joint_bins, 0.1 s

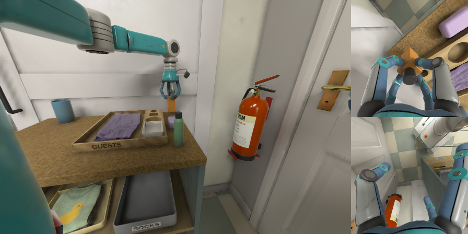R joints 110 40 -91 96 -67 78 164, 434 -71 170, -1 -1 -100, 0 100 -1, 98, tips 0 -56 123, 96 0 108, 0 56 123, -96 0 108. L joints 75 65 -68 56 -88 89 -114, 564 489 99, 0 0 -100, -52 -86 0, 32, tips 0 23 122, 23 0 121, 0 -22 121, -22 0 121. Torso joints 434. Base. Head 43 20. Camera 146 63 208, 69 64 -34, 68 -73 0

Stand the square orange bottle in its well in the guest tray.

128 128 128 128 128 128 128 200 128 128 128 128 128 128 128 128 128 128 128 128 123 143 130 151 131 128 131 34 128 128 128 128 128 128 128 128 128 128 128 128 128 128 128 128 128 128
